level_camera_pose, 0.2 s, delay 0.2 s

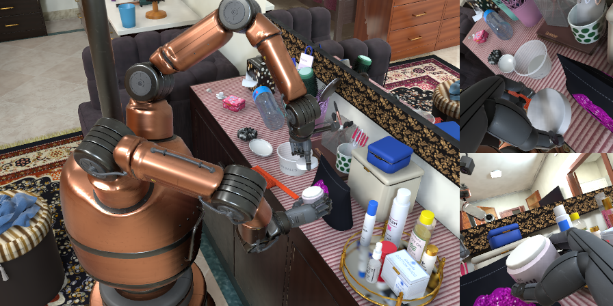R 230 858 1015, 53 10 84, 80 -39 -45, 47, tips 12 10 104, 17 69 105, 3 69 105, -11 71 102. L 211 813 1121, 17 96 -22, 15 -25 -96, 37, tips 12 -6 105, 14 -73 106, 5 -38 53, -8 -36 47. Camera 979, -1 57 82, 100 1 0
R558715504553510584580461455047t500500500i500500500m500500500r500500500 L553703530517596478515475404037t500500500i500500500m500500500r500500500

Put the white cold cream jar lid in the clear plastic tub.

R554714512531512594593475473032t502538489i500480497m501484496r501493500 L553706550509598485488486402022t504463492i502535492m500501501
